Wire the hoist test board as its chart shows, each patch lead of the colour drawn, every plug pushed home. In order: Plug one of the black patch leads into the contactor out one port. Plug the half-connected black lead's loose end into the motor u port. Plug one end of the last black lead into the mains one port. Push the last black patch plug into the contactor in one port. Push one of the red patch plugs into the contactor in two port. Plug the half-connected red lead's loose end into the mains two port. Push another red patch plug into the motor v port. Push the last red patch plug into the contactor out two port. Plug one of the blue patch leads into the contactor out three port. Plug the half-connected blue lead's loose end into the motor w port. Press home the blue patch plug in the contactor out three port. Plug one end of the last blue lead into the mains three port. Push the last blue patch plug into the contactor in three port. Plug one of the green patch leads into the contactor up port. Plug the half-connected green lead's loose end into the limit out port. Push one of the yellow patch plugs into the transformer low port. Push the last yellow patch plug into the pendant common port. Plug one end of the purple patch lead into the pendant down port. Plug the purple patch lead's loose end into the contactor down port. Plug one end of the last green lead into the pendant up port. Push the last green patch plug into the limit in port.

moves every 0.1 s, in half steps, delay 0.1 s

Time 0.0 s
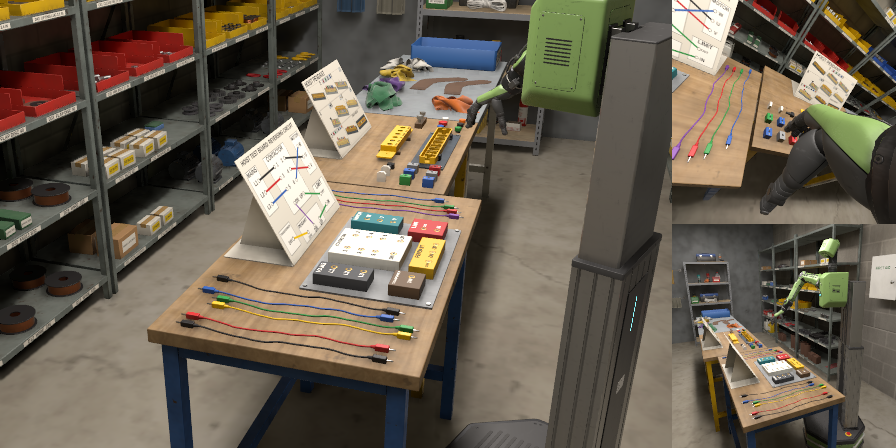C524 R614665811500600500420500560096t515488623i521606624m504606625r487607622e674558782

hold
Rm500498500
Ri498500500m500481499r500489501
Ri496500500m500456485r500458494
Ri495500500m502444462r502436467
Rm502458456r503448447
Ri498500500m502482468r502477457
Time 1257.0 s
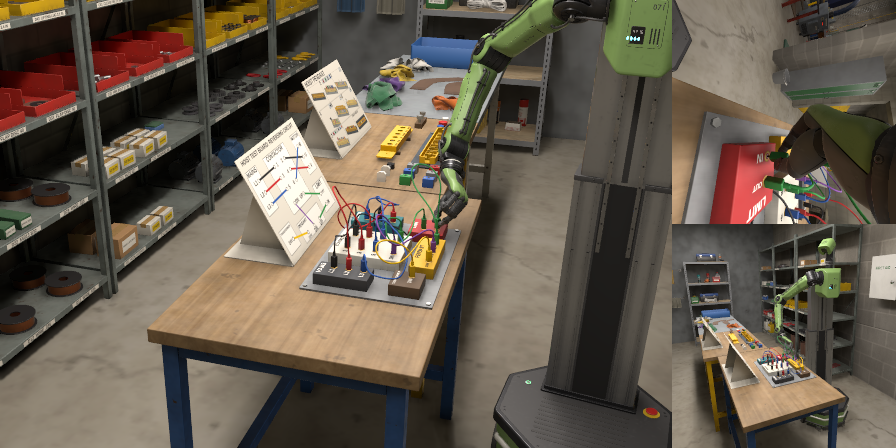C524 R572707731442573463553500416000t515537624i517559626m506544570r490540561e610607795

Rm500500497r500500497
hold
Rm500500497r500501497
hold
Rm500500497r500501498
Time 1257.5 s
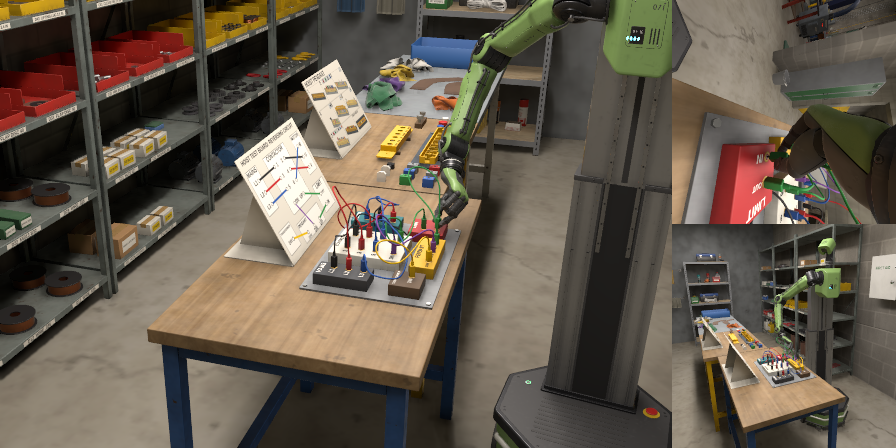C524 R573707731442573463554500416000t515537624i518559626m506544565r490541557e610607795

hold
Rt503528488i503472487m500501498r500501499
R500500502498502498500t503532485i504468484
R500500504494502496500t504532484i505468483r500501499
R500502504t504532484
R500504502498502500500i506467483
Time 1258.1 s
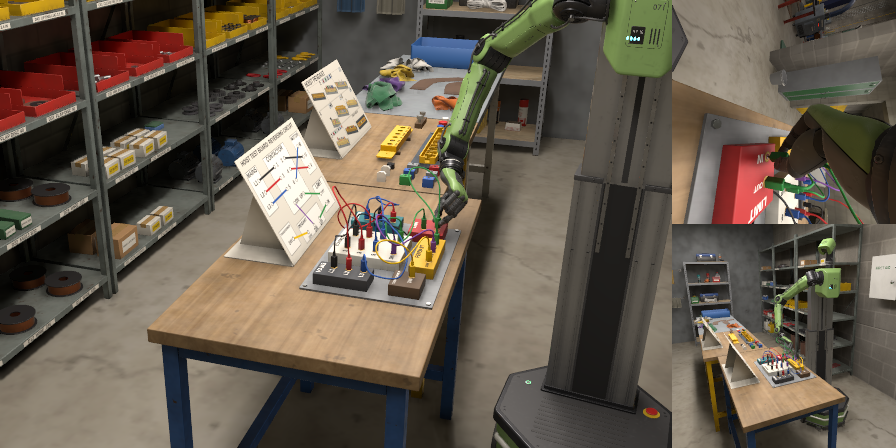C524 R572707732443573462553497415000t515538624i516559626m506545563r490543556e611608795

R500506502500504500500
R500508502
hold
hold
hold
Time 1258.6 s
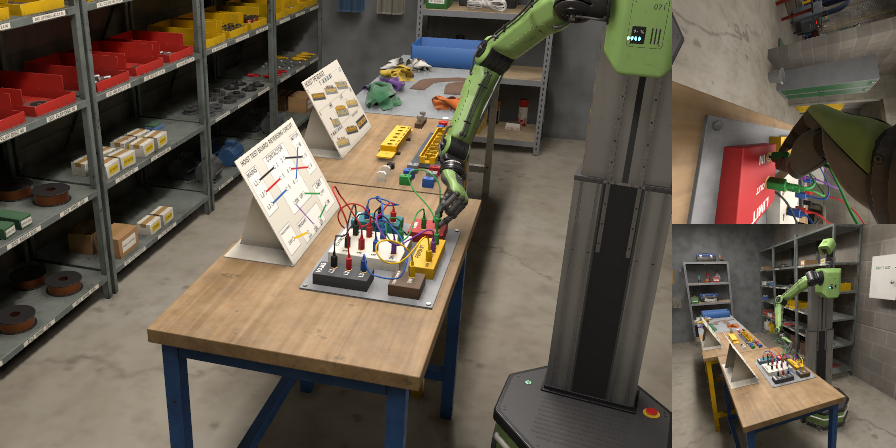C524 R573707732442572462552496414000t514538624i516559626m506545563r490543556e612609794

hold
hold
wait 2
R498500506
R495500508502500500500
R495502508
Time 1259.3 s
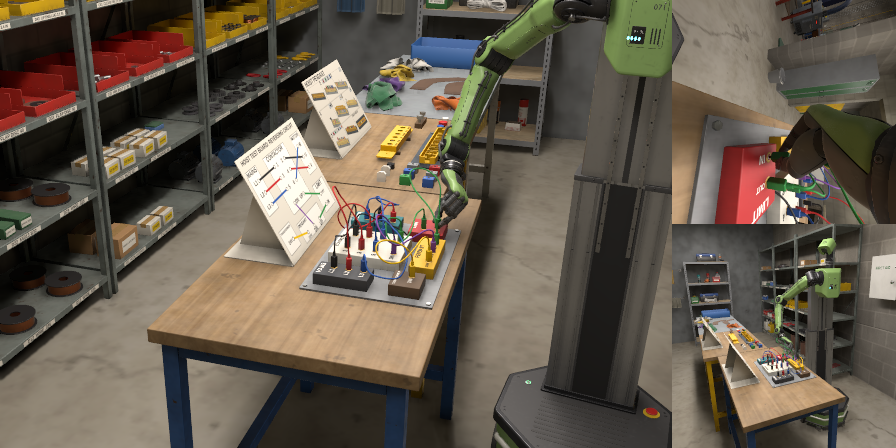C524 R572707732443573462552496415000t514538624i516559626m506545563r490543556e611609794

R497506508502502500500
R499508508504504500500
R499510510
R497510508502504500500
R496510506502504498500
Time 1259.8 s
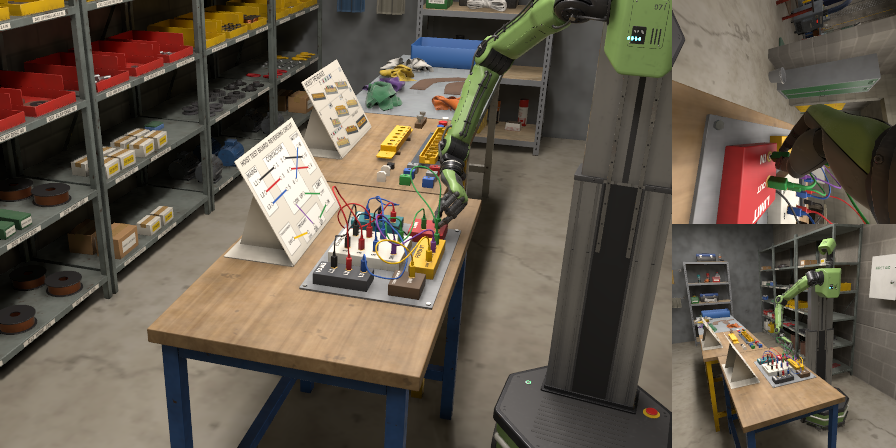C524 R572708732442573463551497414000t514539624i515560626m506545563r490543555e612609794

hold
R495508510
hold
hold
hold
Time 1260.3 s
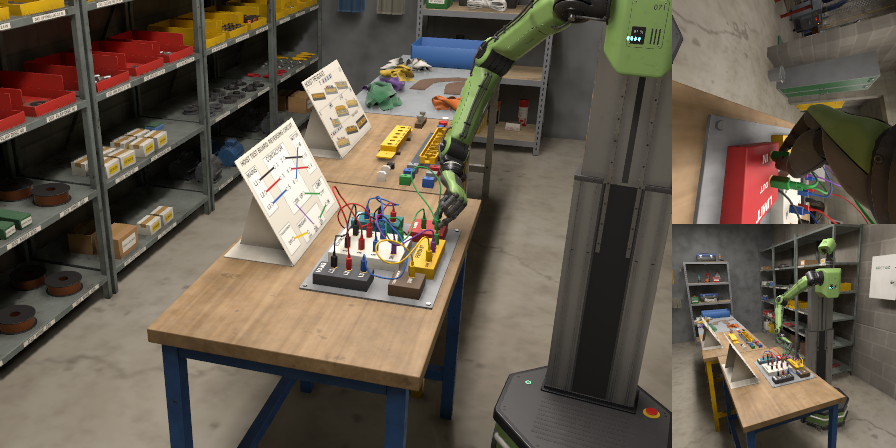C524 R572709732442573463550496414000t514539624i515560626m506545563r490543555e612610794

R497508508502504500500
R498512506
R498510506502504500500
hold
R498500506502500498500
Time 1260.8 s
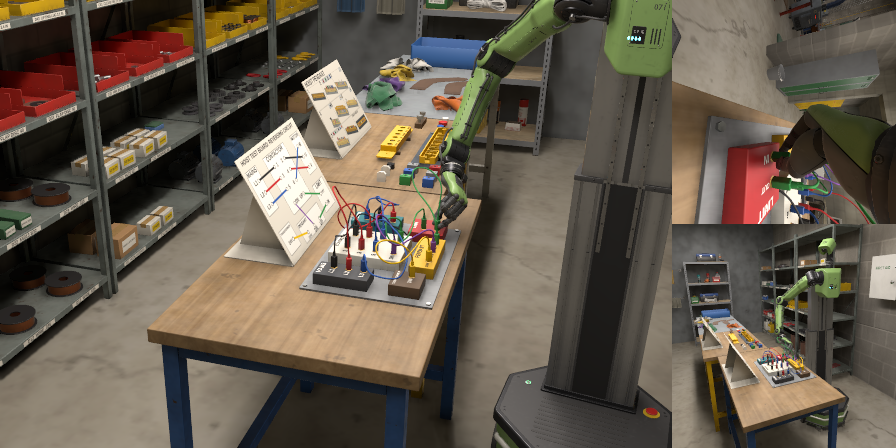C524 R572709732442573464549496413000t513539624i515560626m506545563r490543555e613611793

R498494506502496500500
Rt504521491i505475489m500500502r500499502
R500498504t501503498i501492496m500499503r500499505
Rt500491500i500505499m500499509r500496507
Rt500489500i500506499m500499506r500497507
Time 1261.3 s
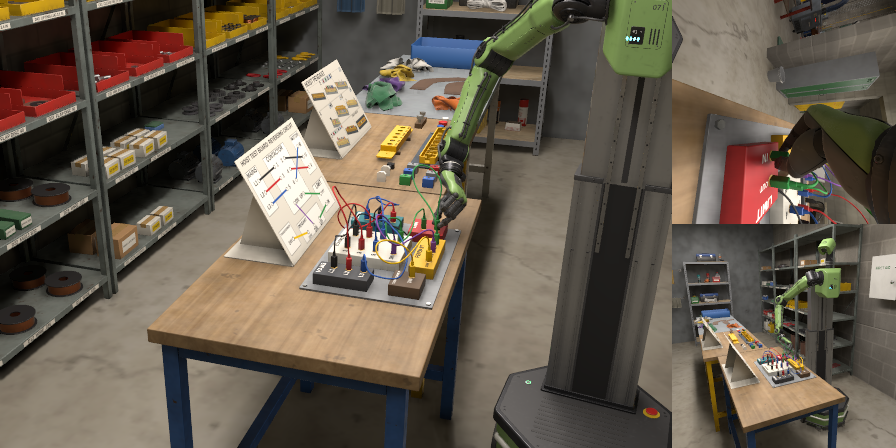C524 R572708732443573463550496414000t515537624i515561626m506545565r490542559e612610794

Rt500488501i500506500m500500503r500499506
Rt500494501m500500502
Rt500499500i500501500m500500502
R500498500t500501500r500501501
R502492502502498496500m500500502
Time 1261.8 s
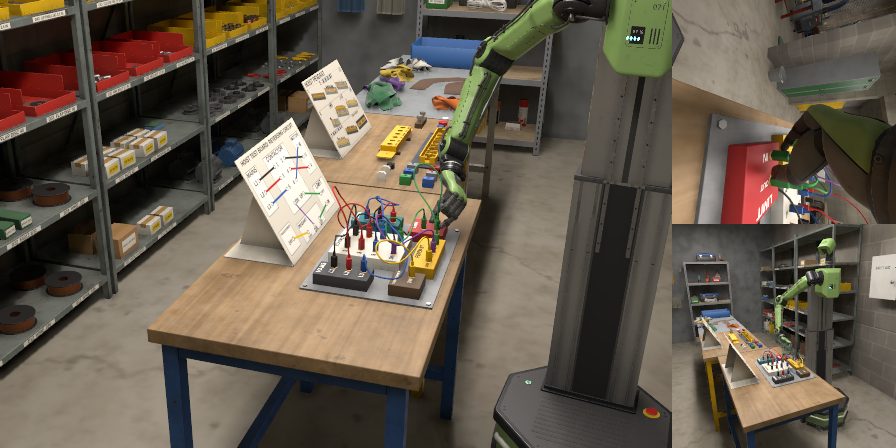C524 R572708733442573463550496414014t515527624i516567625m506544572r490540566e612609794

R506484506503498492500
R509476511505496486500m500500502
R513470513505494482500
R517466515505492478500
R521464517504490476500
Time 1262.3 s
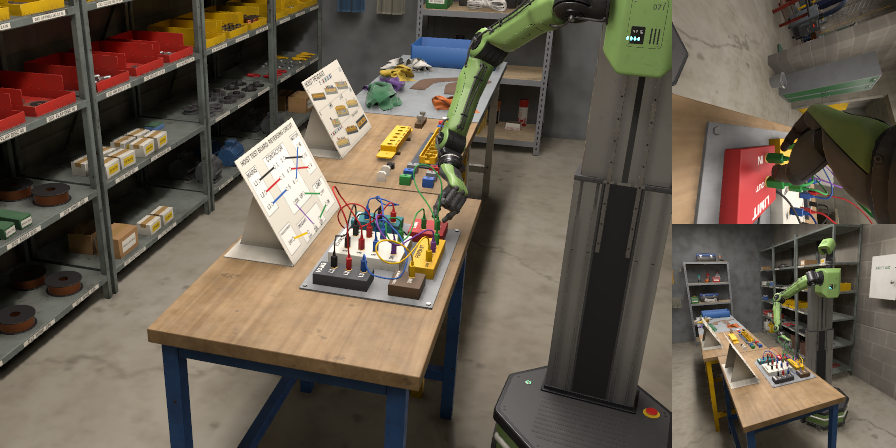C524 R575703735452580464553494415013t515527624i516567625m506544574r490540566e605600797

R523462518502490474500
R523462516502488474500t500498500i500502500
R525464514498488474500
R527464514494488474500t500496500i499503500
R529466518490490475500
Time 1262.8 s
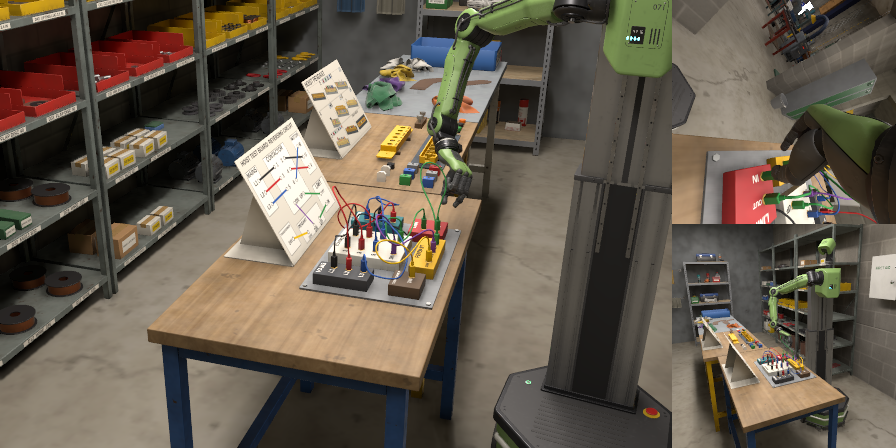C524 R582694739476589461558481421016t515525624i516568625m506544575r490540566e595588796

R527466518485490479500t500496500i499504500
R525466518479492483500i500503500
R517466519477492486500t500497500i500504500
R499470520474494494500t500497500i500503500
R479472519474494504500t500496500i500503500
